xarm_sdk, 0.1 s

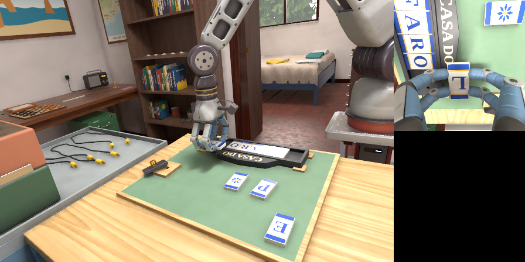R 652 -385 56, 0 0 -100, 100 3 0, 31, tips 18 -24 130, 18 22 129, -18 23 129, -18 -24 130. Base. Camera 1200 -4 369, -73 -58 -36, -58 81 -12
arm.set_servo_cartesian([651.7, -385.3, 55.8, 179.7, -0.2, 91.7])
arm.set_gripper_position(206)
arm.move_thumb(18.4, -24.2, 129.6)
arm.move_index(18.4, 22.4, 129.3)
arm.move_middle(-18.4, 22.6, 129.4)
arm.move_ring(-18.4, -23.9, 129.8)
base.move(0.0, 0.0, 0.0)

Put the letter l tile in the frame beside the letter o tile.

arm.set_servo_cartesian([627.2, -398.5, 56.8, 179.9, 0.2, 118.2])
arm.set_gripper_position(109)
arm.move_thumb(18.4, -17.3, 126.5)
arm.move_index(18.4, 9.8, 123.8)
arm.move_middle(-18.4, 9.9, 123.9)
arm.move_ring(-18.4, -9.5, 124.4)
